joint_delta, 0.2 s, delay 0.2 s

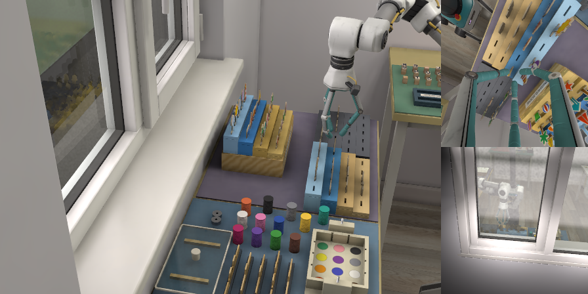R joints 147 26 -96 110 122 -89 76, 578 -6 104, -1 -1 -100, 99 11 -1, 27, tips 0 -20 199, 17 10 199, -17 10 199. Torso joints 96. Base. Camera 453 1395 937, 26 -80 -54, -95 -31 0

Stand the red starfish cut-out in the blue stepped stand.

R504643480557474467421501t500500500i500500500m500500500 T499 B500500500
